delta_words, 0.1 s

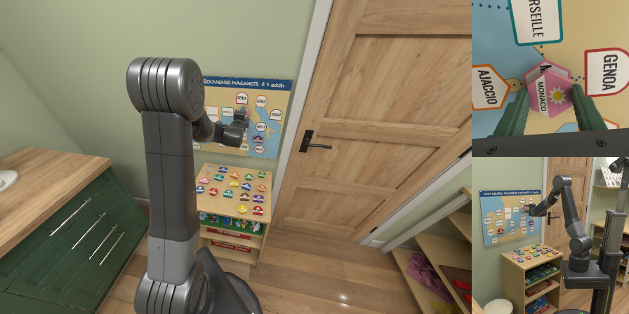R 35 346 753, 20 1 98, 1 -100 1, 46. Base. Head -40 40. Camera 742, 0 64 77, 100 0 0

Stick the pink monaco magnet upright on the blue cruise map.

R right 2 down 1 away 11 tipaway 3 ccw 1 tipright 1 open 15 B500500500
